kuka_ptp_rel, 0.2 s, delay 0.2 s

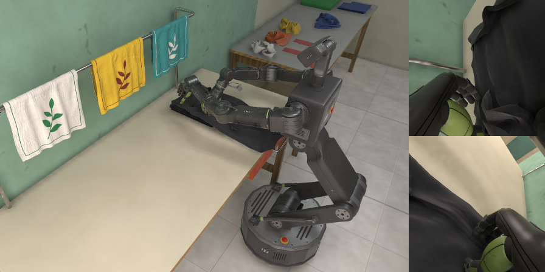R joints 72 12 -70 77 80 -64 -37, 532 74 859, 20 0 -98, -1 100 0, 40, tips 15 19 125, 21 74 125, 4 74 125, -13 75 121, -28 77 109. L joints 78 11 -66 42 74 -51 -49, 728 82 866, 38 18 -91, -43 90 0, 44, tips 15 -17 124, 21 -76 126, 4 -76 125, -13 -77 122, -27 -79 109. Torso joints 338. Base. Camera -271 1438 1968, 41 -66 -63, -84 -55 3

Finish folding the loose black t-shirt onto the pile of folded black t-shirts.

R: PTP_REL {A1 -0.02, A2 0.07, A3 0.01, A4 0.08, A5 0.00, A6 0.00, A7 0.00}
R: GRIP(40.6)
R: SET_index({index_x 1.0, index_y 1.0, index_z 1.0})
L: GRIP(32.5)
L: SET_thumb({thumb_x -0.1, thumb_y -3.1, thumb_z 0.0})
L: SET_index({index_x 0.0, index_y 3.0, index_z 0.0})
L: SET_middle({middle_x 0.0, middle_y 2.5, middle_z 0.0})
L: SET_ring({ring_x 0.0, ring_y 2.6, ring_z 0.0})
L: SET_little({little_x 0.0, little_y 2.1, little_z 0.0})
